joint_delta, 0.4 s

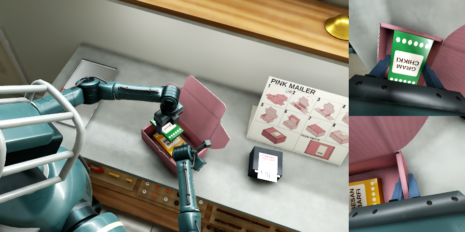R joints 48 25 -63 90 28 -77 -124, 562 -112 38, 50 0 -87, 1 -100 0, 10. L joints 67 12 -66 71 62 -100 -37, 533 53 119, 0 1 -100, 100 1 0, 74. Torso joints 421. Base. Camera 70 -401 1186, 41 37 -84, 75 -66 7

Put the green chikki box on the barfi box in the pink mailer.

R499501500502499501500499 L505460494453492515489496
